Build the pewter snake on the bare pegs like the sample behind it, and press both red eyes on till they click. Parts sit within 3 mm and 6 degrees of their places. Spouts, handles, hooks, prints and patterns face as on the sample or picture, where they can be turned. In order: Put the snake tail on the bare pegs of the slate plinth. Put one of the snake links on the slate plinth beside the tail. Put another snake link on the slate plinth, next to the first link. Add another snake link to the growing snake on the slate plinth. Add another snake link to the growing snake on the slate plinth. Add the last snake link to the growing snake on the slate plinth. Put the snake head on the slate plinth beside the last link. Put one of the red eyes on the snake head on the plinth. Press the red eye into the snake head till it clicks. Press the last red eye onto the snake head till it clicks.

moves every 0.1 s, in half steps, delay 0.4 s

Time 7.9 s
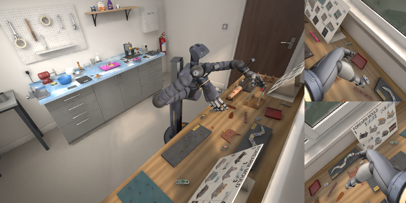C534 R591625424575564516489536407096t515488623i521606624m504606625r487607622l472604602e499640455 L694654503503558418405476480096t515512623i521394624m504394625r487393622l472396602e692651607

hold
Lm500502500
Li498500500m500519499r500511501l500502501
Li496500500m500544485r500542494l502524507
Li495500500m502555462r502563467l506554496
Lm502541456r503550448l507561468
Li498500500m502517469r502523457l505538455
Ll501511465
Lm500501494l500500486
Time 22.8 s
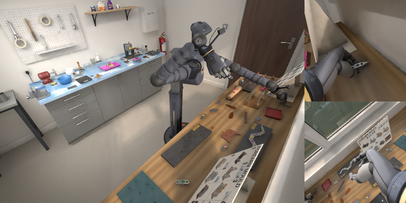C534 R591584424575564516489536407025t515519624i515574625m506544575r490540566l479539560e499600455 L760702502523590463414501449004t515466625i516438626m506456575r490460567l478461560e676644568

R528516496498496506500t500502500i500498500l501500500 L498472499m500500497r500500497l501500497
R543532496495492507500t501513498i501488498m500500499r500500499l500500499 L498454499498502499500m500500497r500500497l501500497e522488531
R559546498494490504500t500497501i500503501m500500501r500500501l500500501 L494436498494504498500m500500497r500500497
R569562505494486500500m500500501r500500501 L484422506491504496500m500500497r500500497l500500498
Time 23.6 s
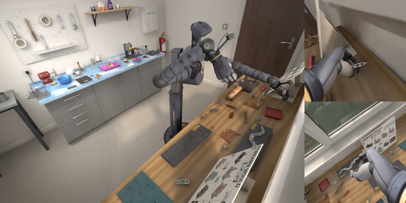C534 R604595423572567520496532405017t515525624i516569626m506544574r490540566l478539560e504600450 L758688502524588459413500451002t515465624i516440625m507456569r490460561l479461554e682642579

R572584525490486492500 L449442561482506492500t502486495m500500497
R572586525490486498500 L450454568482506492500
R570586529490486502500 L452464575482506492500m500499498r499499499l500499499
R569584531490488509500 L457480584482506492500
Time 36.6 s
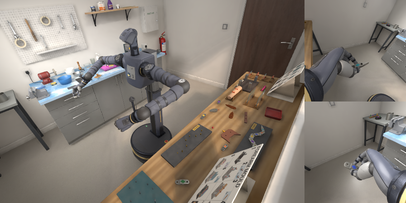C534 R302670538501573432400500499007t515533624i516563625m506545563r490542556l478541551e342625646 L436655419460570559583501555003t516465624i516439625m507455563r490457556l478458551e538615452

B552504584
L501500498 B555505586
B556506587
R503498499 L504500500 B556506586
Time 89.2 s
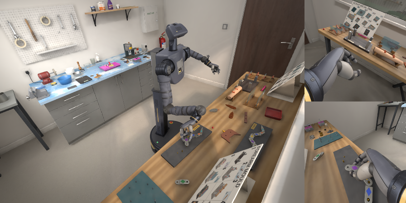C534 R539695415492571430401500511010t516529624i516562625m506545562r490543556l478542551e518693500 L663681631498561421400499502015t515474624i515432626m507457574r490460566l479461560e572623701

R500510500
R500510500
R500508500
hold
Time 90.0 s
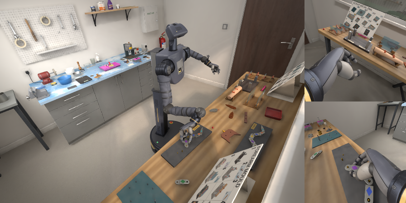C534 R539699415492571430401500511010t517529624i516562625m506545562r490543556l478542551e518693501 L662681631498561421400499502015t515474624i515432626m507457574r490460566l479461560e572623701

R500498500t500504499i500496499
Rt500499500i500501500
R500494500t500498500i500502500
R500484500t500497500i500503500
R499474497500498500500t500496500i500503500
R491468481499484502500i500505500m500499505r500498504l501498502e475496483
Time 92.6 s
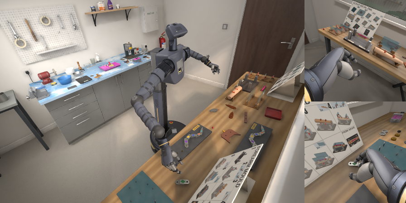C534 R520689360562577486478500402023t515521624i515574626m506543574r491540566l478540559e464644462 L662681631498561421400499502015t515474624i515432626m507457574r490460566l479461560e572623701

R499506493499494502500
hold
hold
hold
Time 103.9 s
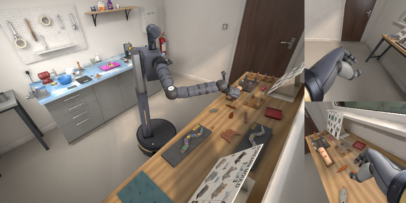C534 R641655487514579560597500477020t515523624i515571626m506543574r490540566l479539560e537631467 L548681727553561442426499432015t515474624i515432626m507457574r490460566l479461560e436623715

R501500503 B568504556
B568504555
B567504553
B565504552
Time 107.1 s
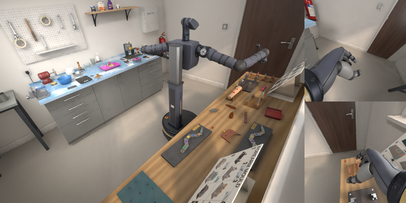C534 R758656625482579559595500530065t515493625i515602625m506543574r490540566l479539560e675631551 L556681785576561477471499404015t515474624i515432626m507457574r490460566l479461560e464623716

Re500514504
Re500532511
Re501536513
Re502536516
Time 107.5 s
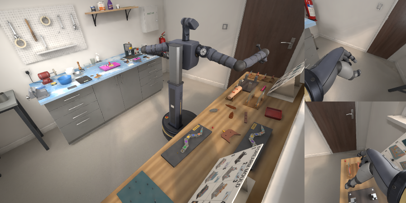C534 R758656625482579559595500530072t516487623i515605624m506543574r490540566l479539560e675631551 L556681785576561477471499404015t515474624i515432626m507457574r490460566l479461560e464623716

Rt500507502i500498501e503536519
R503506508498500499500t500516502i500490502e504532521
R506516516496500498500t500516500i500489502e508516516
R512526529493500497500t499511497i499487499e514500514
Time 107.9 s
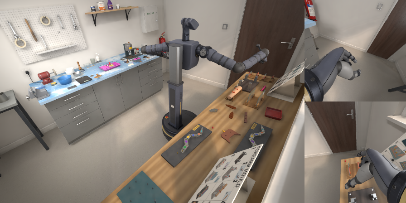C534 R758656625482579559595500530072t516487623i515605624m506543574r490540566l479539560e675639554 L556681785576561477471499404015t515474624i515432626m507457574r490460566l479461560e464623716

R518536540490500498500t499507492i499490493
R524546551490498498500t500510485i500489488
R529556560489498495500t501509485i502489484
R531560567487498495500t502511490i502490489
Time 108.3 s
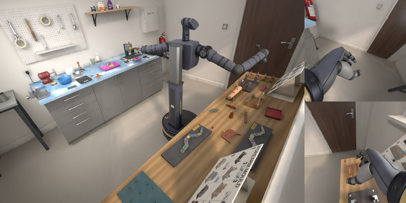C534 R760659628483581556595500530049t516504624i515593626m506543574r490540566l479539560e677642558 L556681785576561477471499404015t515474624i515432626m507457574r490460566l479461560e464623716

R531560567483500493500t501511495i501490494
R528554563478500491500t501510499i501491499
R524548557472498490500t501508500i501495500
R520542551468498489500i501495500
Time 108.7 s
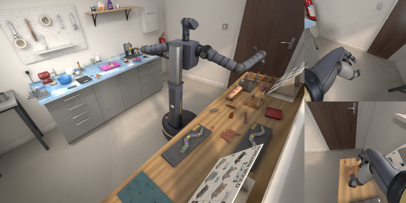C534 R766671641483586549595500532029t516516608i516577609m506543574r490540566l479539560e684645568 L556681785576561477471499404015t515474624i515432626m507457574r490460566l479461560e464623716

R518538546468500489500t499495499i500498499
R517538544470500488500t499496500i500498500
R517540542470500488500t500501500i500499500
R516540539473500491500t500503500i500499500
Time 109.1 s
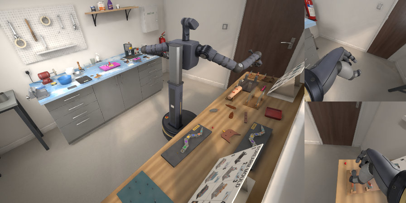C534 R772682653489595530594500533014t518527607i518568608m506543574r490540566l479539560e690649584 L556681785575561477471499404015t515474624i515432626m507457574r490460566l479461560e464623716

R513536536479498493500
R510530528485498494500t500502499i500496499m500500499r500500499l500500499
R506522518492500494500t500501500i500499500m500501500r499500500l500499500
R502512510494500498500t500502499i500498499m500501500
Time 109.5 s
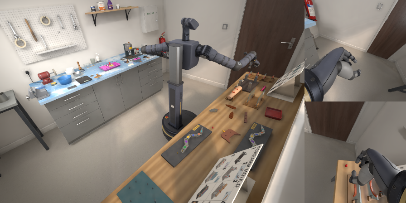C534 R776691661497600508594500533014t517526607i518566608m506543574r490540566l479539560e693650598 L556681785575561477471499404015t515474624i515432626m507457574r490460566l479461560e464623716

R501506503498500499500t501501500i500501500m500500501
R501502503
Rt500500501l500501500
R500500500
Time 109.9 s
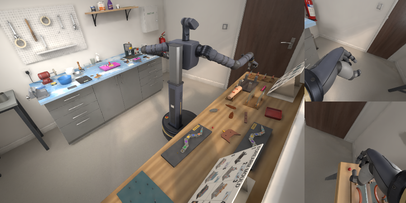C534 R778696666500600500594500534012t517528606i518565607m506544574r490540566l479539560e694651605 L556681785576561477471499404015t515474624i515432626m507457574r490460566l479461560e464623716

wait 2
R501508498
R501518498
R501524498
R500526496
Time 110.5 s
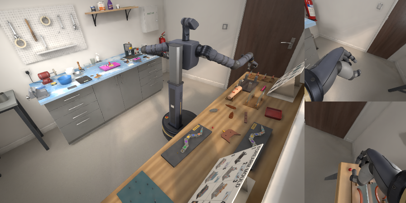C534 R778697666500600500594500534011t517529607i518565607m506543575r490540566l478539560e694651605 L556681785576561477471499404015t515474624i515432626m507457574r490460566l479461560e464623716

R499524497
R500520500
R500516500
R500510500t500504500i500496501
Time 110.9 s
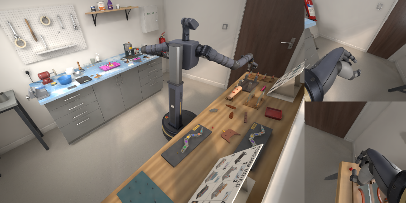C534 R778701665500600500594500534011t517529607i518565607m506543575r490540566l478539560e693652606 L556681785576561477471499404015t515474624i515432626m507457574r490460566l479461560e464623716

R500506500t500505500
R500504500i500495500
Ri501494500
Rt500501500
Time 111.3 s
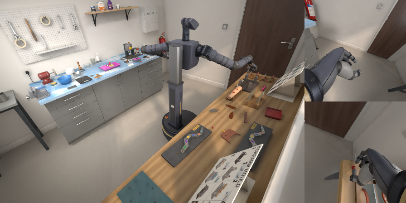C534 R778705665500600500594500534011t517529607i518565607m506543575r490540566l478539560e692653607 L556681785576561477471499404015t515474624i515432626m507457574r490460566l479461560e464623716

Rt500502500i501495500
Rt500503500i500494500
hold
Rt501501498i501497498m500500499
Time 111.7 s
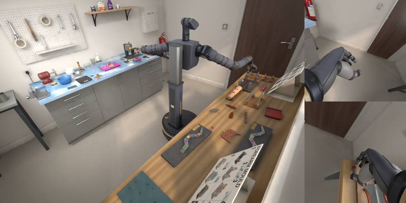C534 R778706665500600500594500534003t517534607i518559608m506543575r490540566l478539560e692654607 L556681785576561477471499404015t515474624i515432626m507457574r490460566l479461560e464623716

R500500500t501505496i501495496m500500497r501500497l500500498 L503500499
R499488502t501508494i502493494l501500497 L514502497500498500500
R494472504m500500497r500500497 L530504495500494500500
R483456515504494502500t500508496i501492496m500500497r500500497l501501497 L552506494500488500500
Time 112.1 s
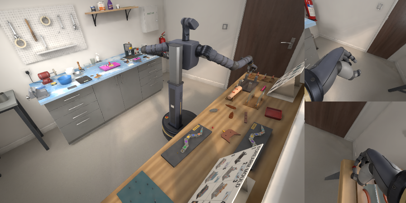C534 R778705665500600500594500534000t517534608i518555610m506543574r490540566l478539560e692654607 L556681785576561477471499404015t515474624i515432626m507457574r490460566l479461560e464623716

R468448526507488503500t500506497i500493496m500500497r500500497 L574508489499482497500
R453446541509482504500m500500497r500500497l500500498 L595510485499472491500
R439448553510478506500i501494497m500500497r500500497l500500498 L606514485499462487500
R430454560512474507500i502493496m500500497l500500498 L597516486499456482500
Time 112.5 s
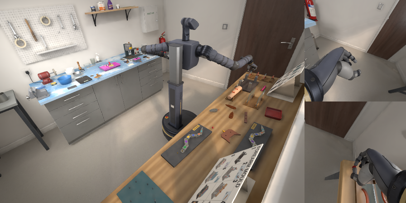C534 R777701666500600500594500534001t518534606i519556608m506543571r490540563l479539557e693653605 L561682784576561479474499403015t515474624i515432626m507457574r490460566l479461560e466619722

R426462563514474508500t501507497i502492496m500500497r500501498l500501498 L582514491502452479500
R423472566513474510500t501508496i502491495m500500497r500501498l500501498e497504501 L567508495505450478500e620536608
R423478566512472512500t501509496m500501498 L555508497507448479500e625552591
R423482566512472512500m500501498r499501499 L545510501504448484500e623560568
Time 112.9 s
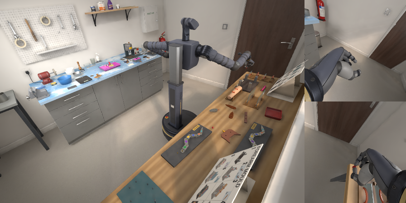C534 R765690676496600508588500548001t517534606i518556609m506543567r490540559l479540554e692653601 L582684782584555497497499400015t515474624i515432626m507457574r490460566l479461560e480615746

R426486564511474511500m500501499l500501499 L533504509503448493500
R446492547508482508500r500502499 L517500511503462499500
R469494528505490504500 L507498509501476503500
R475496520505492504500 L506496507498484504500e510530496
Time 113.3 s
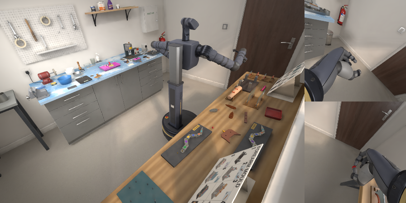C534 R748683691487598515576500565001t517534607i520556609m506544564r490541557l478541552e692654603 L596686781586541531534499406015t515474624i515432626m507457574r490460566l479461560e506625766

R477496519505492504500 L505498504497486503500e484552480
R477498519502492505500 L501498509498484504500e477564473
R476498521502492505500 L500496511498484504500e482564471
R478498521503492503500 L499496513498484506500e485564468
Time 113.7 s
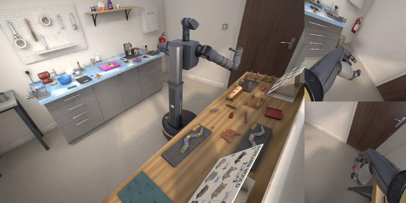C534 R737682700480596518568500574001t517534607i520556609m506545563r490542556l478542551e691656607 L600686784576540551556500417015t515474624i515432626m507457574r490460566l479461560e517632769

R479498519503494503500 L496496516495482507500e489572459
R477498519503494503500 L492496520493478506500e495574455
R477498519503492503500 L488494523492476508500e505570457
R477498519503492503500 L487492527492474508500e514564460
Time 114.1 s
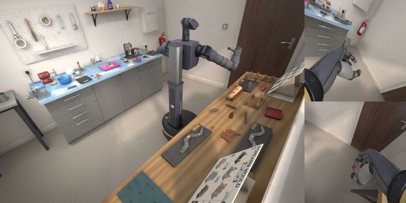C534 R731681705476595519563501578001t517534607i520556609m506545563r490543556l478542551e690657609 L600686786568544559566500424015t515474624i515432626m507457574r490460566l479461560e513647762

R479498519503494503500 L470490546488466508500e520566456
R482498518501494503500 L451486566485458509500e525562456
R487498510 L434484575486460507500e516544466
R494498504 L427484576491468505500e505524478
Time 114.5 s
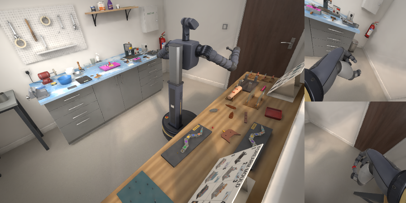C534 R726681709472594520559500581001t517534607i520556609m506545563r490543556l478542551e690658612 L597685791554552566577500436015t515474624i515432626m507457574r490460566l479461560e514662753

L434484566497478503500e497512486
L448486552500486500500e497512486
L465490537502490501500e502514484
L477492523502494501500e507516483
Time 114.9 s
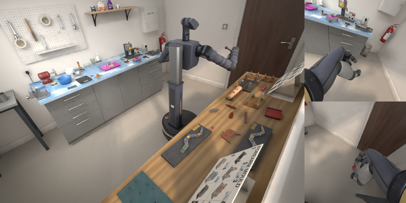C534 R723681712470593519556501583001t517534607i520556609m506545563r490543556l478542551e690658614 L585683805531562572592500460015t515474624i515432626m507457574r490460566l479461560e517672745

L488494512e508514486
L496498505e506512490
Le504506495
L500500500
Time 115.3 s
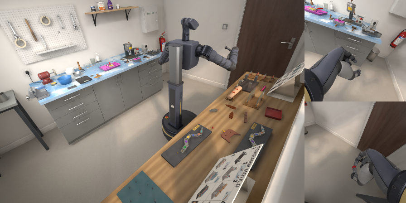C534 R723680712470593519556501583001t517534607i520556609m506545563r490543556l478542551e690658614 L574681816523563574595500470015t515474624i515432626m507457574r490460566l479461560e517674742

hold
Rt502509496i500491494
hold
B497500500
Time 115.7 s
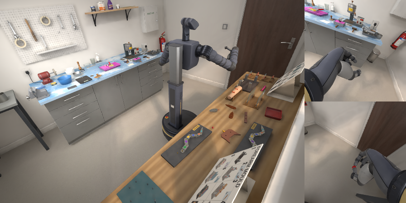C534 R723681712470593519556501583001t517534607i520556609m506545563r490543556l478542551e690658614 L573680817523563575596500470015t515474624i515432626m507457574r490460566l479461560e518676740

Rt502508496i502492495 B492500500
Rt501505498i501495497 B486500500
Rt501504498m500500501l500499501 B481500501
Rr499500501 B475500501
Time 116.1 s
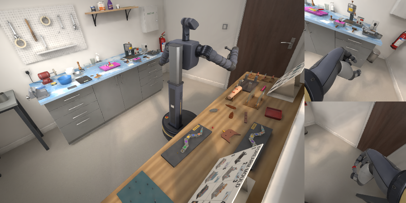C534 R723681712470593519556501583001t518534607i518555608m506545563r490543556l478542551e689658613 L573681817523562575596500470015t515474624i515432626m507457574r490460566l479461560e518676740

Rt500505498m500500502l501499501 B470500501
Rr500500501 B465500501
B460500501
B455500501
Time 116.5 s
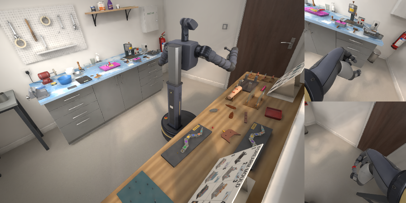C534 R718681707470593519556501583002t519534607i519555608m506545563r490543556l478542551e683658608 L568681812523562575596500470015t515474624i515432626m507457574r490460566l479461560e512676735

B451500501
B447500500
B443500500
B440500501
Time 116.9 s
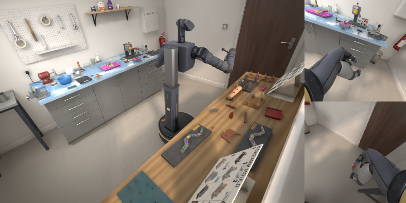C534 R706681697470593519556501583002t518534607i519555608m506545565r490542557l479541552e671658596 L556681801523562575596500471015t515474624i515432626m507457574r490460566l479461560e499676723

B437500501
B434500501
B432500501
B430500501
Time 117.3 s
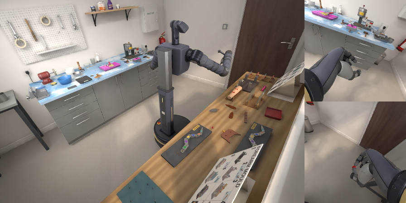C534 R688681680470593519556501583002t518534607i519555608m506545565r490542557l479541552e653658579 L538681784523562575596500471015t515474624i515432626m507457574r490460566l479461560e480676705

B429500500
B428500500
B428500501
B428500501
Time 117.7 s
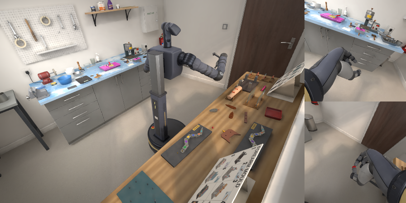C534 R666681660470593519555501583002t518534607i519555608m506545565r490542557l479541552e631658559 L516681764523562575596500471015t515474624i515432626m507457574r490460566l479461560e458676685

B428500501
B429500501
B430500501
B432500500
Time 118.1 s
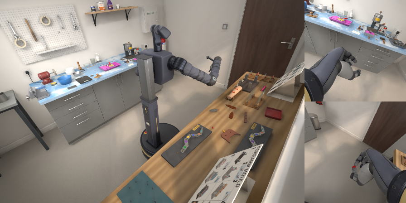C534 R643681638470593519555501583002t518534607i519555608m506545565r490542557l479541552e607658537 L492680742522562575596500471015t515474624i515432626m507457574r490460566l479461560e435676662

B434500500
B437500501
B440500501
Rt499505497r500500501l500500501 B443500501
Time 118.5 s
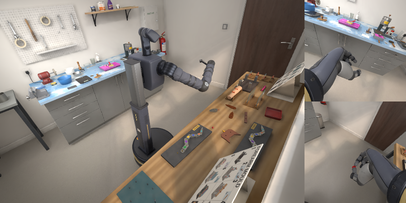C534 R620680617470593519555501583002t518534607i519555608m506545565r490542557l479541552e585658516 L469680720522562575596500471015t515474624i515432626m507457574r490460566l479461560e412676641

B447500500
B451500500
B455500500
B459500501
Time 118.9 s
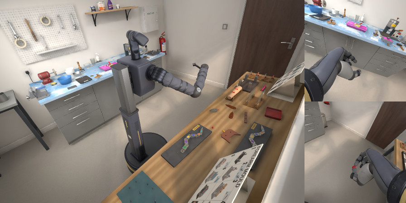C534 R599680598470593519555501584002t518534607i519555608m506545565r490542557l479541552e565658497 L448680701522562575596500471015t515474624i515432626m507457574r490460566l479461560e392676622

B465500501
B470500500
B475500500
B480500500
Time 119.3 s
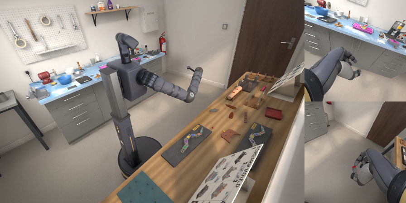C534 R584680583470593519555501584002t517534607i519555608m506545565r490542558l478541553e551658483 L433680686522562575596500471015t515474624i515432626m507457574r490460566l479461560e377676608

B486500500
B492500500
hold
B500500496
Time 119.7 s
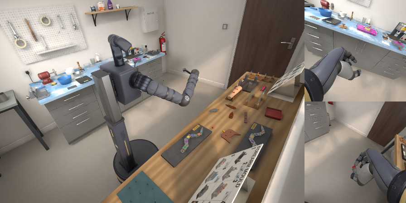C534 R575680575470593519555501584002t517534607i519555608m506545565r490542558l478541553e542658475 L423680677522562575596500472015t515474624i515432626m507457574r490460566l479461560e369676600

B500500489
B500500482
B500500476
L501498498 B500500470
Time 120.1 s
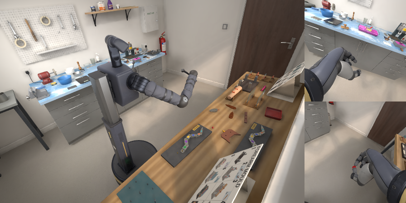C534 R572680573470593519555501584002t517534607i519555608m506545565r490542558l478541553e541658474 L421680675522562575596500472015t515474624i515432626m507457574r490460566l479461560e368676599

R503500499 L503500499 B500500464
B500500458
R501500498 B500500453
B500500448
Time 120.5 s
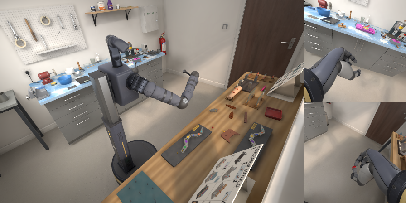C534 R577680564471593521560501580002t517534607i519555608m506545565r490542558l478541553e539658465 L431680675526562574594500466015t515474624i515432626m507457574r490460566l479461560e375676602

R499500497 B500500443
L503500499 B500500438
R501500498 B500500434
B500500431
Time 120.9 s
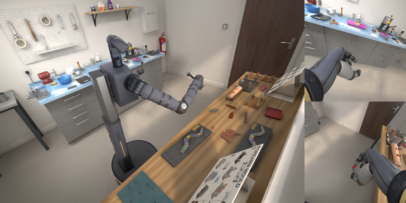C534 R584681542474593524570501572002t517534607i519555608m506545565r490542558l478541553e533658449 L455681672536562569589500454015t515474624i515432626m507457574r490460566l479461560e390676607

B500500427
B500500424
B500500421
B500500420
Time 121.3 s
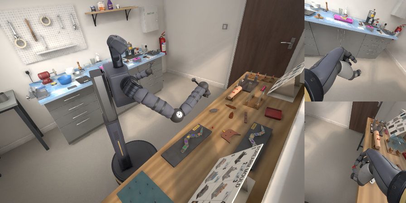C534 R590681509479593529582501557002t517534607i519555608m506545565r490542558l478541553e520658427 L489681661549562561578500437015t515474624i515432626m507457574r490460566l479461560e413676611

B500500418
B500500417
R498498499 B500500417
B500500417
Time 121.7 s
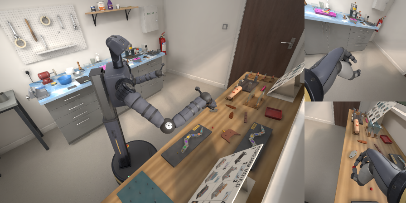C534 R587681468487593533593501536002t517534607i519555608m506545565r490542558l478541553e500658405 L525681640562562548561500421015t515474624i515432626m507457574r490460566l479461560e440676609

R498500499 B500500417
B500500418
B500500421
B500500423
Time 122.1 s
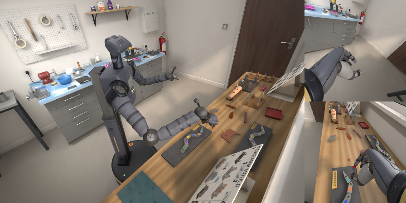C534 R574680427496593535599501511002t517534607i519555608m506545565r490542558l478541553e474658387 L558681609572562531539500408015t515474624i515432626m507457574r490460566l479461560e468676600

B500500425
B500500428
B500500433
B500500437
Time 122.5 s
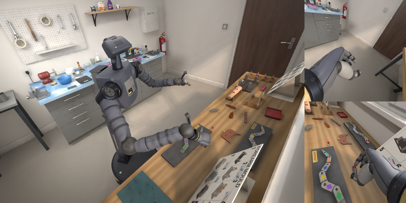C534 R551681391504593536599501486002t517534607i519555608m506545565r490542558l478541553e445658377 L581681571577562512515500401015t515474624i515432626m507457574r490460566l479461560e491676585

B500500441
R502498501 B500500445
B500500451
R501500503 L499500502 B500500457
